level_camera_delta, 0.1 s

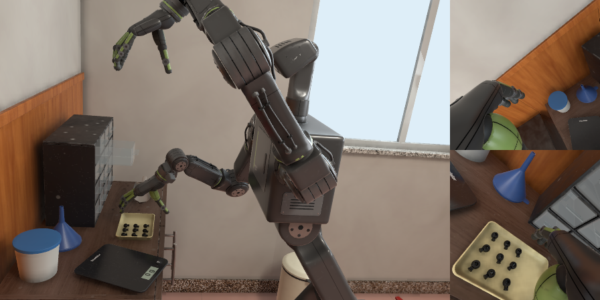R -218 628 1225, 2 100 0, -99 2 -10, 96, tips 15 -30 112, 21 124 113, 4 124 114, -13 124 110, -29 120 89. L -188 100 958, 0 100 0, 99 0 12, 96, tips 15 12 123, 21 -106 124, 4 -106 125, -13 -107 122, -28 -104 102. Camera 686, 3 29 96, 99 -10 0

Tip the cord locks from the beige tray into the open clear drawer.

R485519480500500501500t500500500i500500500m500500500r500500500l500500500 L500500500500500500500
